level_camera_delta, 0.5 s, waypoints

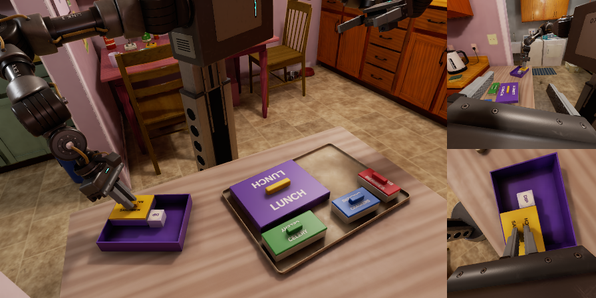R -303 503 484, 39 92 -4, -8 0 -100, 11. L 333 214 771, -90 12 -43, -38 29 88, 110. Camera 562, -7 60 80, 99 12 0

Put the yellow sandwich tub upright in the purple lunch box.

R500506500501499500489 L500500500
